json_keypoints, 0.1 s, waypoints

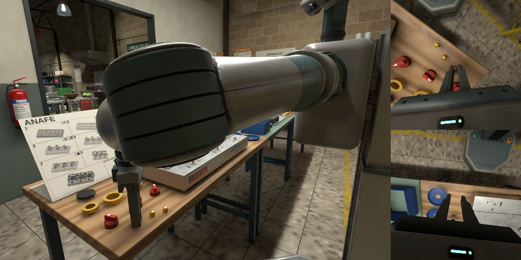R 399 -359 171, 0 0 -100, 4 100 0, 32. L 430 500 13, 0 0 -100, -69 72 0, 13. Base. Camera 8 813 375, 56 -80 -23, -82 -57 -3
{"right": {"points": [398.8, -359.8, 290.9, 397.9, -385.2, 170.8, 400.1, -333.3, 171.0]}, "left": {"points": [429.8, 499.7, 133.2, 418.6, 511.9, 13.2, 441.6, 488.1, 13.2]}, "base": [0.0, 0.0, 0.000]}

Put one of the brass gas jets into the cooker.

{"right": {"points": [399.9, -360.0, 290.4, 399.0, -385.5, 170.3, 401.2, -333.5, 170.5]}, "left": {"points": [433.2, 489.0, 172.2, 425.7, 496.9, 52.3, 439.5, 482.4, 52.1]}, "base": [-0.3, 0.7, 0.001]}
